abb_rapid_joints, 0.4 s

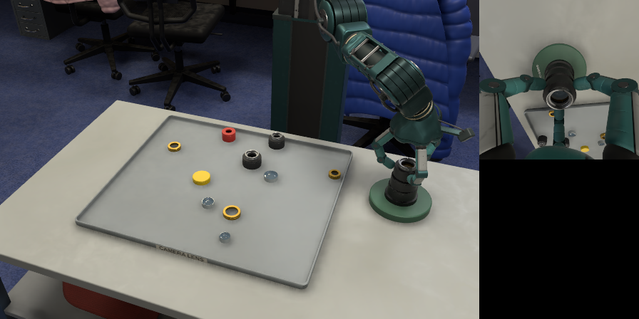R joints -34 44 51 39 -106 79, 464 337 86, 0 0 -100, 79 -61 0, 48, tips 0 -31 139, 28 16 138, -28 16 138. Torso joints 793. Base. Camera 1368 308 755, -75 -28 -60, -34 94 -1
MoveAbsJ [-33.7,44.5,50.6,39.3,-105.5,78.8], vmax, fine, tool0;
g_MoveTo 47.9;
Set_thumb [0.0,-31.5,138.9];
Set_index [28.4,16.4,138.1];
Set_middle [-28.2,16.3,137.5];
Set_torso [793.4];
Set_base [0.0,0.0,0.0];

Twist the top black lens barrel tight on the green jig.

MoveAbsJ [-33.6,35.9,67.3,38.8,-92.5,107.5], vmax, fine, tool0;
g_MoveTo 30.6;
Set_thumb [0.0,-26.9,138.1];
Set_index [18.4,10.8,133.8];
Set_middle [-17.6,10.2,132.6];
